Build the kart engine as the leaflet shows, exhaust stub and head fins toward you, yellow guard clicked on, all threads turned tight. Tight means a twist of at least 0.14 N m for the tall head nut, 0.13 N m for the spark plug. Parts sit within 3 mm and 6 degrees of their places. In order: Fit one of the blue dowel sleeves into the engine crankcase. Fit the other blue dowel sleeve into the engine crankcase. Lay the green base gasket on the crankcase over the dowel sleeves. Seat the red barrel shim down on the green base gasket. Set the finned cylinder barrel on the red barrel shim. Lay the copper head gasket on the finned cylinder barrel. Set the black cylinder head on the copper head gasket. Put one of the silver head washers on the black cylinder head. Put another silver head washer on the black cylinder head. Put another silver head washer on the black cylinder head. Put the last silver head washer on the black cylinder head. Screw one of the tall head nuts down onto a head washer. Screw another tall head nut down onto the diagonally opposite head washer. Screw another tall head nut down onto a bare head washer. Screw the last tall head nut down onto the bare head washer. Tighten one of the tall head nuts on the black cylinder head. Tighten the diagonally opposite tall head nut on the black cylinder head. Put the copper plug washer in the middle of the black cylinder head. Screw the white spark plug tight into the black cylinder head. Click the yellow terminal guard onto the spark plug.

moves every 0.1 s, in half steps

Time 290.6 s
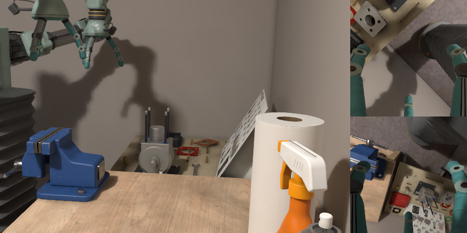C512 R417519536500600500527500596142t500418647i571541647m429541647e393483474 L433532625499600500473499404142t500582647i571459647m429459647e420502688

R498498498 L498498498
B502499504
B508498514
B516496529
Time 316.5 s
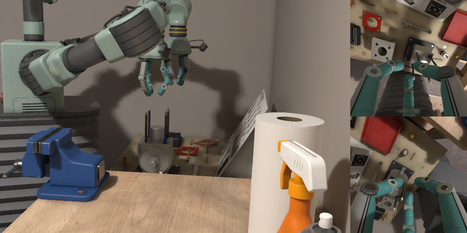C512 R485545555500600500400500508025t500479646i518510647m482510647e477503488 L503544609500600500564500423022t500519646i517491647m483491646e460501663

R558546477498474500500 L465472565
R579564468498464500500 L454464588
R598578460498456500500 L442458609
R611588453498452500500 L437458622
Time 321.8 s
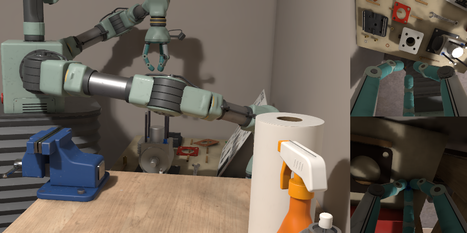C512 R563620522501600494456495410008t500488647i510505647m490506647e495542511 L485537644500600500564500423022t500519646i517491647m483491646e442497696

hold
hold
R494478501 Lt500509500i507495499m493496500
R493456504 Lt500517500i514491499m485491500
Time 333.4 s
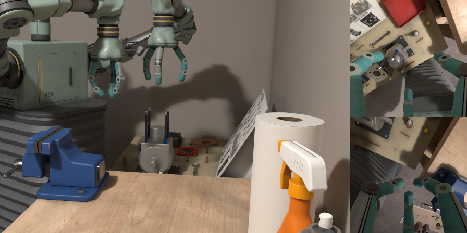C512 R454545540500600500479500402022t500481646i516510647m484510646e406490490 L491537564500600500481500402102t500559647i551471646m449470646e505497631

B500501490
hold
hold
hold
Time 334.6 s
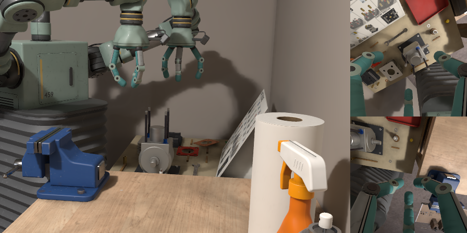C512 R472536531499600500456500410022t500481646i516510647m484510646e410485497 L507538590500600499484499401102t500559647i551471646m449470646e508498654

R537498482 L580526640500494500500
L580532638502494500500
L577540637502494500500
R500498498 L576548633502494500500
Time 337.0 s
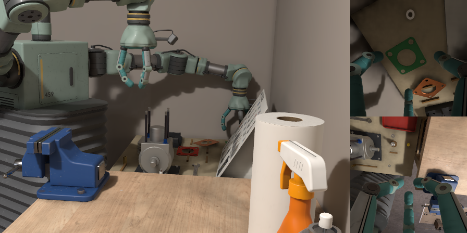C512 R476536529500600500452500412022t500481646i516510647m484510646e412486499 L571608696499600499505499400102t500559647i551471646m449470646e501535696

L499550504
hold
L496506499
hold
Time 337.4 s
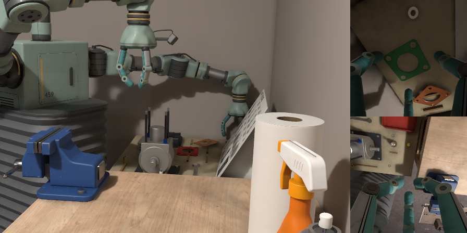C512 R476536529500600500452500412022t500481646i516510647m484510646e412486499 L572613696500600499505499400102t500559647i551471646m449470646e502539695

hold
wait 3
R494498499 L495494497
hold
hold
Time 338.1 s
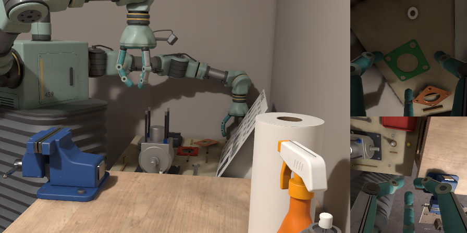C512 R476536529500600500452500412022t500481646i516510647m484510646e412486499 L572613696500600500505500400102t500559647i551471646m449470646e502539695

L495494497
hold
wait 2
L496508499
L494520499
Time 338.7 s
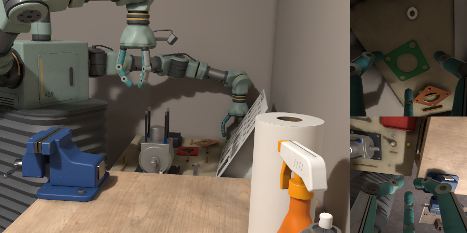C512 R476536529500600500452500412022t500481646i516510647m484510646e412486498 L572614696500600500505500400102t500559647i551471646m449470646e502539695

L494528499
L496528499
L496524499
L495518497
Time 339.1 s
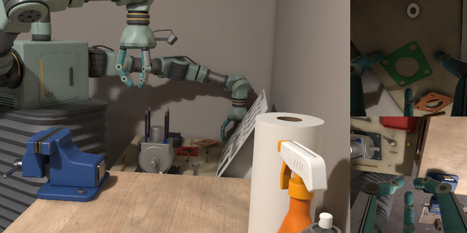C512 R476536529500600500452500412022t500481646i516510647m484510646e412486498 L571619696500600500505500400102t500559647i551471646m449470646e502541694

L495512497
hold
hold
hold
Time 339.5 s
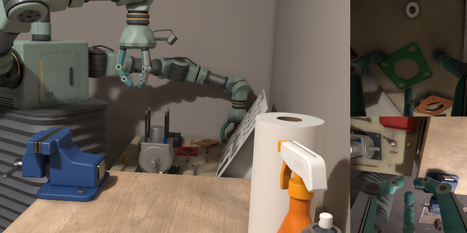C512 R476536529500600500452500412022t500481646i516510647m484510646e412486498 L571620696500600500505500400102t500559647i551470646m449470646e503542693

hold
L496500499
hold
hold
L496500501500500500500i501500500m500501501
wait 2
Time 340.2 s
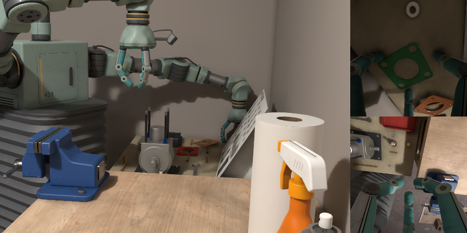C512 R476536529500600500452500412022t500481646i516510647m484510646e412486499 L571620696500600500505500400102t500559647i551471646m449470647e503542692

hold
Lt500491500i492504500m507504500
Lt500488500i489506500m510506500
Li489506500
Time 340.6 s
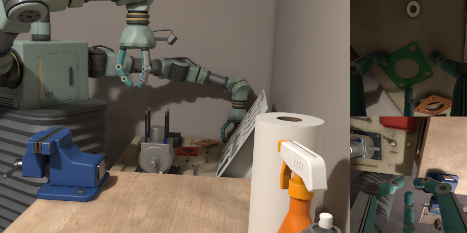C512 R476536529500600500452500412022t500481646i516510647m484510646e412486499 L571620696500600500505500400088t500550647i545474646m453473647e503542692

Lt500494500i489506500m511506500
Lt500496500i489506500m511506500
Lt500489500i500499500m501500500
Lt500488500i500499500
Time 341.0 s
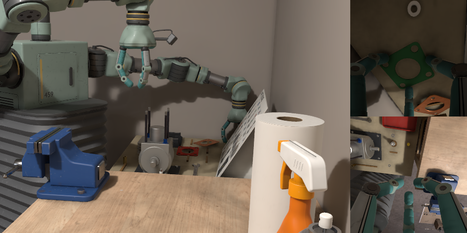C512 R476536529500600500452500412022t500481646i516510647m484510646e412486499 L571620696500600500505500400080t500541647i543476647m454474647e503542692

Lt500489500
L496500499500500500500t500500499i495503500m505503500
Lt500499498i490506499m510506499
Lt500497498i486508498m514508499
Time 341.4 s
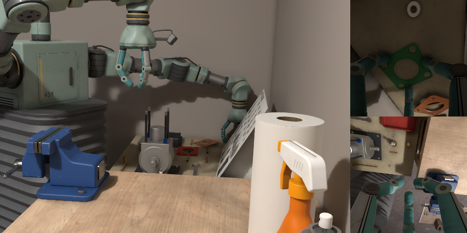C512 R476536529500600500452500412022t500481646i516510647m484510646e412486499 L571620696500600500505500400076t500536645i543476646m454475646e503542692

hold
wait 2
L495486497
L495470497
L495444497
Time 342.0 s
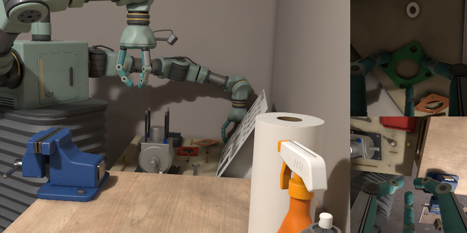C512 R476536529500600500452500412022t500481646i516510647m484510646e412486499 L571618696500600500505500400075t500536645i543478646m454476647e503542693

L496418499
L496386499
L496362499500502500500
L496346499
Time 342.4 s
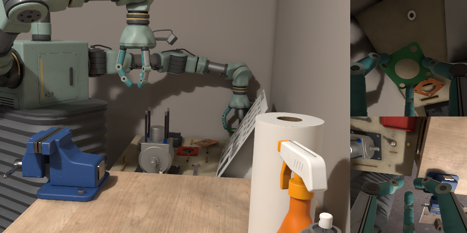C512 R476536529500600500452500412022t500481646i516510647m484510646e412486498 L571602696500600500505500400075t500536646i543478646m454476647e501535696

L496338499500504500500
L494336499
L493334497500504500500
L485336487
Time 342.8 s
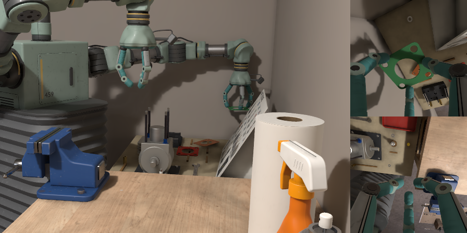C512 R476536529500600500452500412022t500481646i516510647m484510646e412486498 L571577696500600500503500400075t500536646i543478646m454476647e500524697

L476338475502504500500
L459352454502504500500
L442368433502504500500
L423396412500504502500
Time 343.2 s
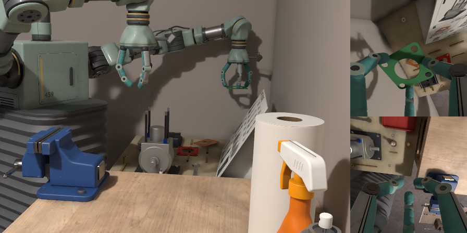C512 R476536529500600500452500412022t500481646i516510647m484510646e412486498 L566554688501600500500500400075t500536646i543478646m454477647e498513697

L409424395500504502500
L401454385500504502500
L397476377500504500500
L394488374498504500500
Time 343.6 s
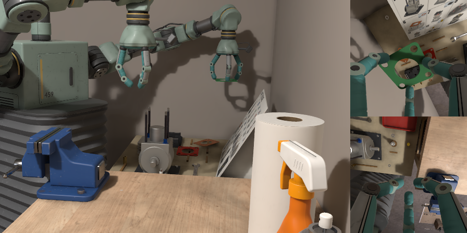C512 R476536529500600500452500412022t500481646i516510647m484510646e412486499 L552547671501600501498501400075t500536646i543478646m454477647e493511703

L394496372498504500500
L392498372
L392500372498504502500
L392498372
